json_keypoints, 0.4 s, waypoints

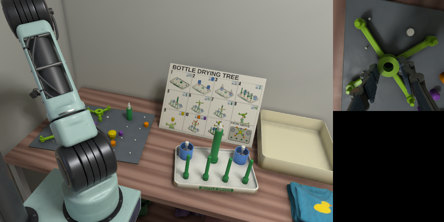R 388 350 47, 0 -1 -100, 86 52 0, 38. Base. Camera -325 -262 747, 80 19 -57, 27 -96 5
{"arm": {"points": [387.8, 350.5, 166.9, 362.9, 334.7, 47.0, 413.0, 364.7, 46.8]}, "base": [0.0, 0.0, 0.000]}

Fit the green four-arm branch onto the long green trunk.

{"arm": {"points": [400.5, 220.5, 223.7, 392.6, 213.5, 103.7, 409.4, 224.3, 103.7]}, "base": [-0.1, -0.2, 0.000]}
